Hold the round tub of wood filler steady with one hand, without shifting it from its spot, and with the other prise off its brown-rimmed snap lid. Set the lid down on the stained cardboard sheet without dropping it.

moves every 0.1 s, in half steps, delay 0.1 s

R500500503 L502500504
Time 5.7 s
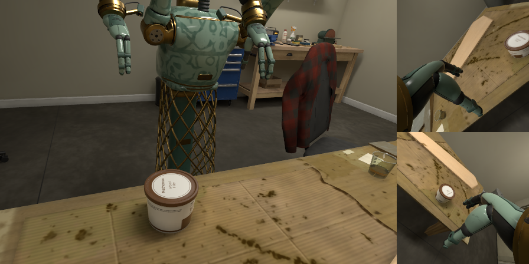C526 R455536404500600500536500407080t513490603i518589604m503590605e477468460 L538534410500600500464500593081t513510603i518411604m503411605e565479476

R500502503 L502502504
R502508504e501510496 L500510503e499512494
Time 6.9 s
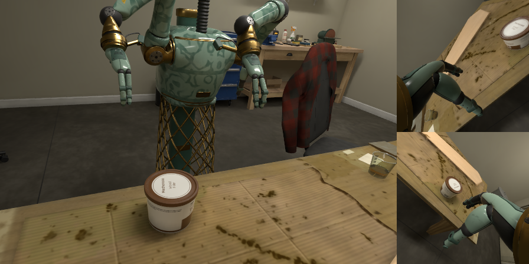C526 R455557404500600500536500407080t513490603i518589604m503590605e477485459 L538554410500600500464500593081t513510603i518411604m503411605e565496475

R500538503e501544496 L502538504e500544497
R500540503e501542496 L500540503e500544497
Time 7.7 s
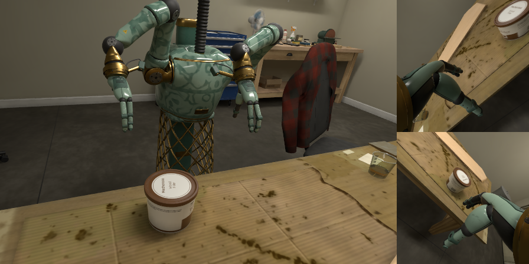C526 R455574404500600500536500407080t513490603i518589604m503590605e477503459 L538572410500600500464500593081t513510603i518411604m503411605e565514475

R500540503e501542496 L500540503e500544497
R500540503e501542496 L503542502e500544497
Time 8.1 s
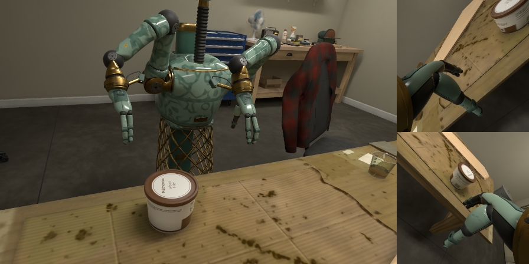C526 R455583404500600500536500407080t513490603i518589604m503590605e477512459 L538581410500600500464500593081t513510603i518411604m503411605e565523475

R502538504e500542497 L500538503e500544497
R500540503e501542496 L500540503e500544497
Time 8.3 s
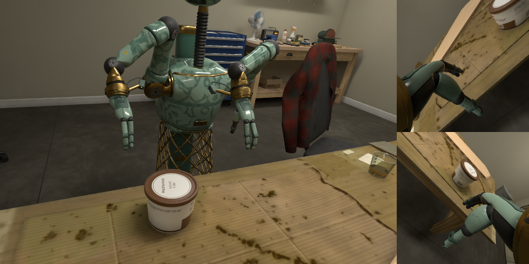C526 R455588404500600500536500407080t513490603i518589604m503590605e477517459 L538585410500600500464500593081t513510603i518411604m503411605e565528475

R500540503e501542496 L500540503e500544497
R500540503e501542496 L500542503e501544496
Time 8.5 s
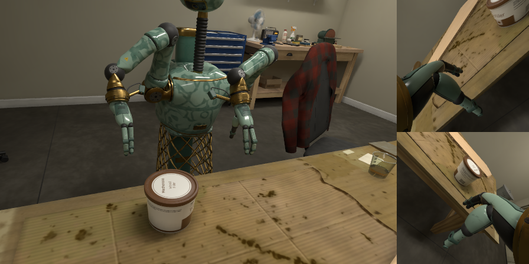C526 R455592404500600500536500407080t513490603i518589604m503590605e477521459 L538590410500600500464500593081t513510603i518411604m503411605e565532475

R500538503e501542496 L502540504e500544497
R500534503e501542498 L502536504e501542498
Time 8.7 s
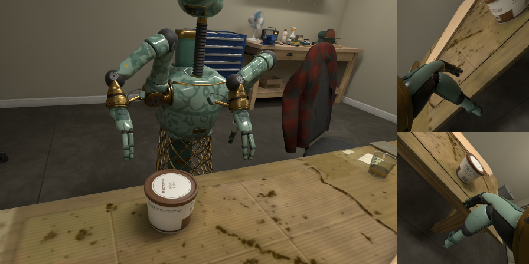C526 R455597404500600500536500407080t513490603i518589604m503590605e477526459 L538594410500600500464500593081t513510603i518411604m503411605e565537475

R502528501e504542501 L500528503e500542500
R502520501e503532500 L500520503e498532499
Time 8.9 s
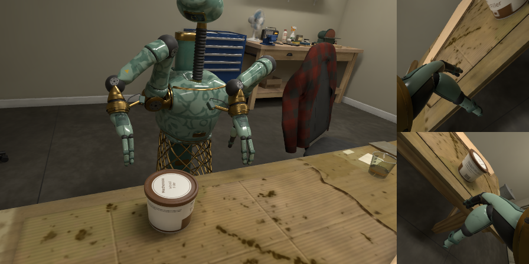C526 R455600404500600500536500407080t513490603i518589604m503590605e477530459 L538598411500600500464500593081t513510603i518411604m503411605e565541475

R500510503e501516498 L500512503e500518497
R500504503 L500504503
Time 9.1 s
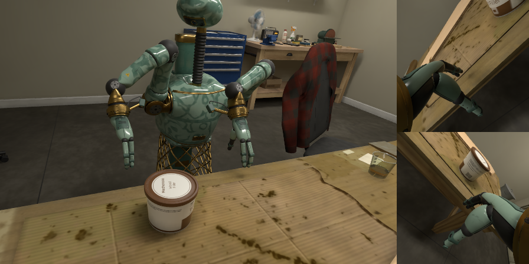C526 R455602404500600500536500407080t513490603i518589604m503590605e477534460 L538600411500600500464500593081t513510603i518411604m503411605e565545475

hold
hold
hold
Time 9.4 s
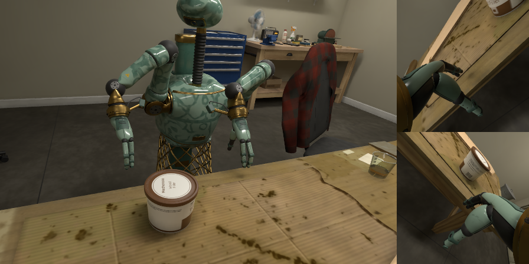C526 R455602404500600500536500407080t513490603i518589604m503590605e477534460 L538600411500600500464500593081t513510603i518411604m503411605e565545475

R502494497497498498500t500507501i500493501m500493500 L498498496494498508500
R506488489492494494500t500512501i500488501m500488500 L494496488491496515500
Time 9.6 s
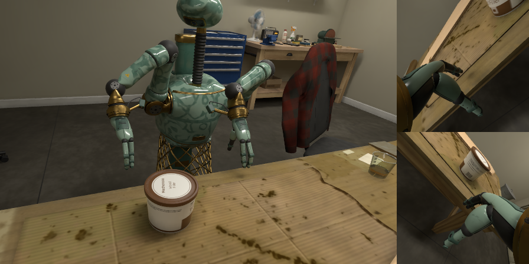C526 R455602404500600500536500407080t513490603i518589604m503589605e477534460 L538600410499600500464500593081t513510603i518411604m503411605e565545475

R508482483486490492500t500512501i500487501m500488500e487500490 L489494481486496525500
R509480479485488491500t500512500i500489500m500488500e492504484 L486492476482494529500
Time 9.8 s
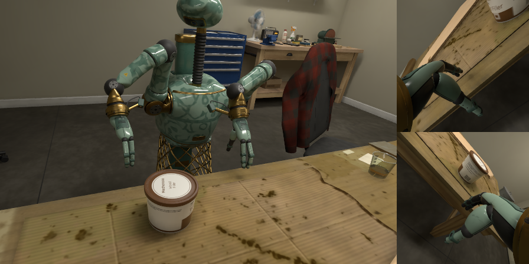C526 R456601402503600497539496408069t513498605i518579606m503581605e476534460 L537599408492600496462501592081t513510603i518411604m503411605e566546475

R510478477484488488500t500511500i500489500m500488500e492506481 L485492473481492531500
R511478476483488487500t500512500i500490500m500488500e490508480 L485492473480492532500
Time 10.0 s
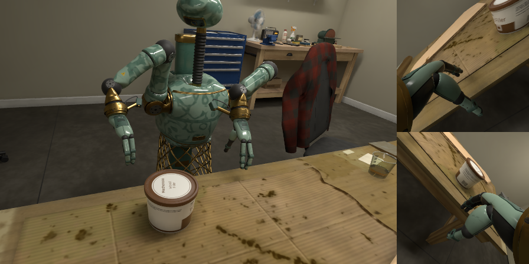C526 R457598399507599491543489410056t513505605i518573606m503574605e475534458 L534598405481598489459503591081t513510603i518411604m503411605e568546475

R511478476483488489500t500512500i500489500m500488500e492508478 L485492473480494532500
R510476477483488489500t500511500m500489500e492508478 L484492475480494532500
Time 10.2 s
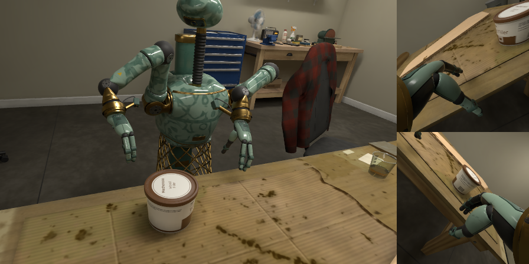C526 R458596396513598485546481413042t513512605i518566606m503567605e474535457 L532597401470593481456504590081t513510603i518411604m503411605e569547475

R510476477484488488500t500504500i500494500m500495500e483506479 L484494475480494532500
R510478477484488488500t500503500i500496500m500497500 L485494473480492532500
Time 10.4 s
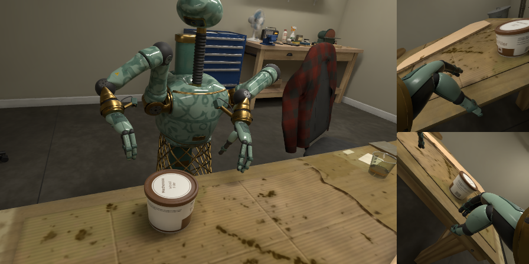C526 R460593393517596480549474417029t513518605i518561606m503560605e473535455 L530596398459587473454505589081t513510603i518411604m503411605e571548475

R510478477483488487500t500503499i500496499m500498499 L484492472480492532500
R508478476481488488500t501511498i500492498m500495499 L482494474480494532500
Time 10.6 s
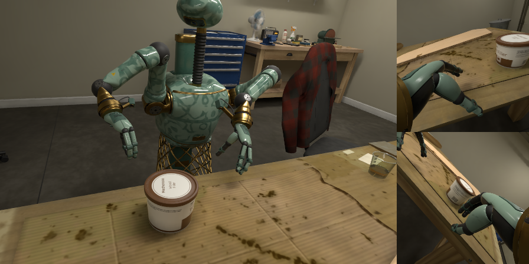C526 R461591390523594475552467421027t513519605i518559606m503559605e471535453 L528595394450580466451506587081t513510603i518411604m503411605e571549474

R510478475483488489500t500503499i500498499m500499499 L484494475481494534500
R511478476483488489500t500499501i500502501m500501501 L484494475481492534500
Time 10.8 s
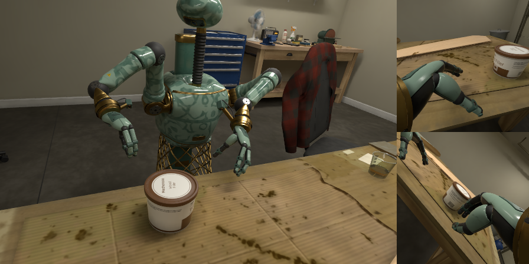C526 R462588387528591470554459426018t513524604i518554604m503556605e468535453 L526594391442570460448506585081t513510603i518411604m503411605e572551472

R511478476484488488500i500504501m500502501 L482494474480492532500
R510476477483488487500t500497501 L482494474480492532500
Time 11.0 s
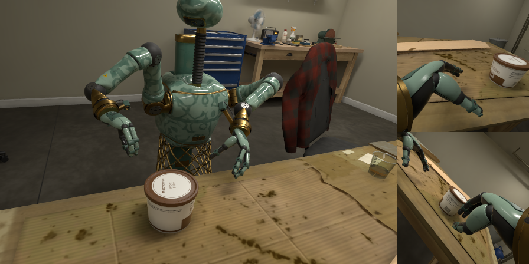C526 R463586384534588467555453431021t513523604i518556605m503557605e465536451 L523593388435560453445505583081t513510603i518411604m503411605e573555470

R510478477481486488500t500499500 L484494472480492532500
R510478475483488489500 L484494472480494532500
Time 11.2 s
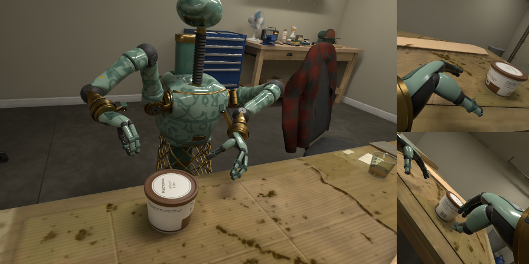C526 R464583381540584463556446437024t513521605i518558605m503558605e462537450 L521593384430548448442504581081t513510603i518411604m503411605e575561467

R511478476484488488500 L479494471480494532500
R510478477484488488500 L475498468481492531500
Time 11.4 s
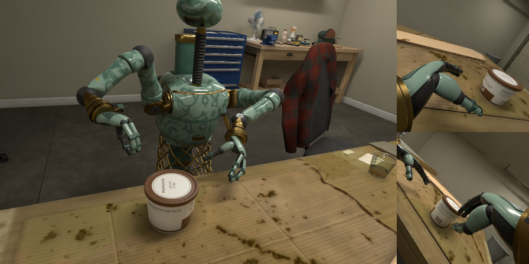C526 R465581378545580460557440443024t513521605i518558605m503558605e459538448 L519591381426535443440502580081t513510603i518411604m503411605e575568464

R508482481486490489500 L464508465484494523500
R508486483489492491500 L458516462491496515500
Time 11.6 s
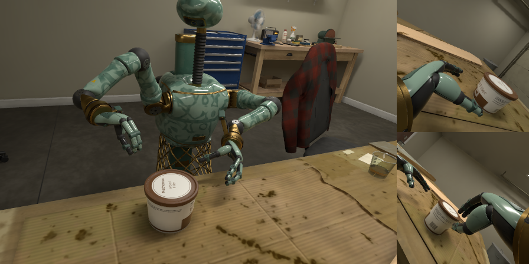C526 R467578375550576458556435449024t513521605i518558605m503558605e456540446 L516591376424523439437501578081t513510603i518411604m503411605e573575461

R506488489489494494500 L465516470494498508500
R504490495492496497500 L476512482
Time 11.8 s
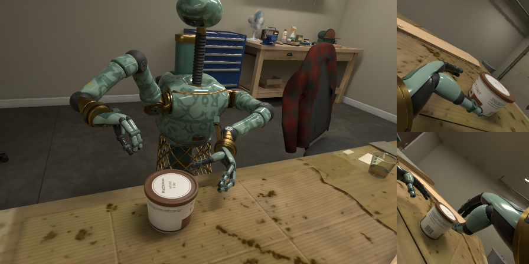C526 R467577373554572457556431454024t513521605i518558605m503558605e455541444 L511593372424518438437500577081t513510603i518411604m503411605e568580458

R504494501497498498500 L489506494
R503498502
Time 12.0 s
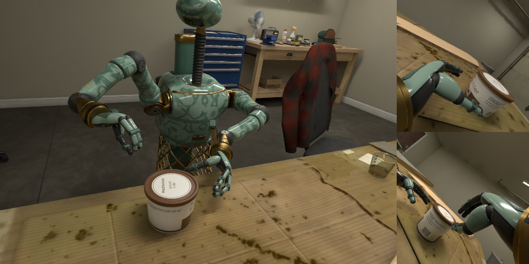C526 R467576372555571456555429456024t513521605i518558605m503558605e454542444 L508594370424517438437500577081t513510603i518411604m503411605e564582457

hold
L500500503
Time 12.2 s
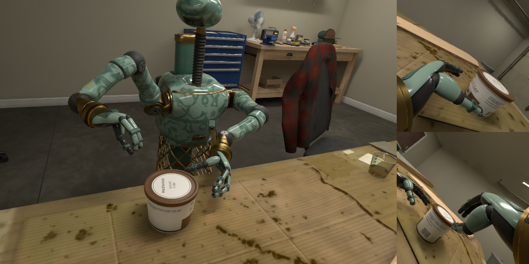C526 R468576372555571456555429456024t513521605i518558605m503558605e454542444 L508594370424517438437500577081t513510603i518411604m503411605e563582456

hold
hold
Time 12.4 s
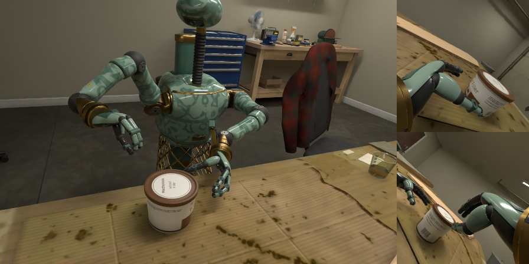C526 R468576372555571456555429456024t513521605i518558605m503558605e454542444 L508594370424517437437500577081t513510603i518411604m503411605e563583456

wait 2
R504498505 L502498507
hold
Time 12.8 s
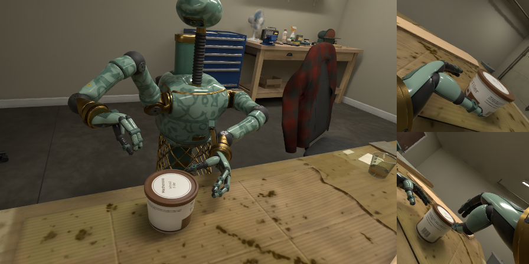C526 R467576372555571456555429456024t513521605i518558605m503558605e454542444 L508594370424517437437500577081t513510603i518411604m503411605e563583456

R504498505 L502498507
hold
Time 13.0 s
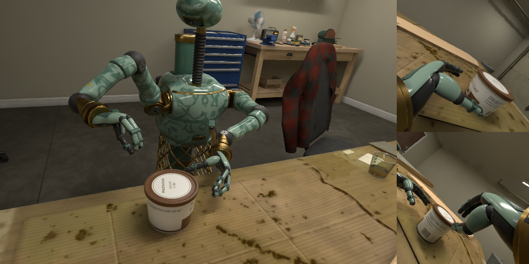C526 R468576372555571456555429456024t513521605i518558605m503558605e454542444 L508594370424517438437500577081t513510603i518411604m503411605e563582456

R502500504
hold
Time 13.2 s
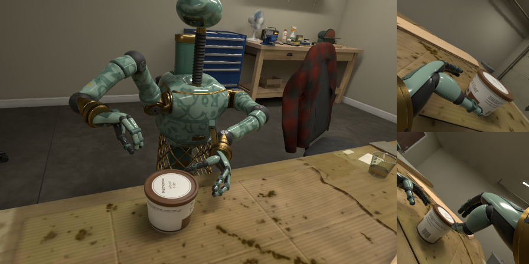C526 R468576372555571456555429456024t513521605i518558605m503558605e454542444 L508594371424517438437500577081t513510603i518411604m503411605e563582457

R503502502497500498500 L497500498
R507508498495500494500 L489502491
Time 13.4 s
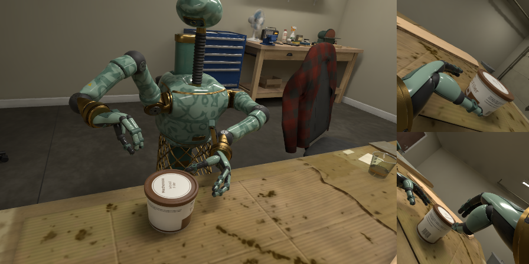C526 R468576372555570455555429456024t513521605i518558605m503558605e454542444 L508594370424517437437500577081t513510603i518411604m503411605e563582457

R512514494491500488500 L478504483
R516520492487500485500 L470506474
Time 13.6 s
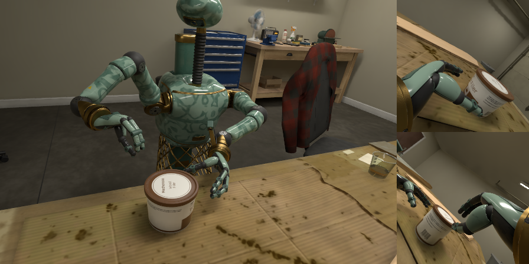C526 R469577372558568454553426458024t513521605i518558605m503558605e453542443 L507595369424517438437500577081t513510603i518411604m503411605e561583456

R520524490483500482500 L471506472
R521526489485500481500 L476504479
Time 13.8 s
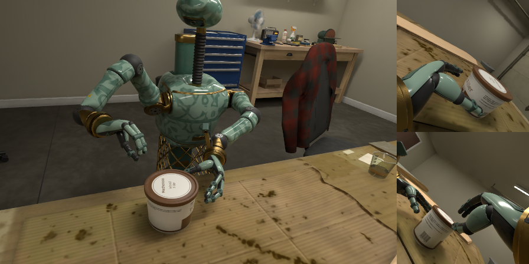C526 R471579370562561450548421462024t513521605i518558605m503558605e452544442 L503595365424517438437500577081t513510603i518411604m503411605e555584455

R520522490486500482500 L484502488t500495501i500505501m500505500
R518518493487500485500 L491500495
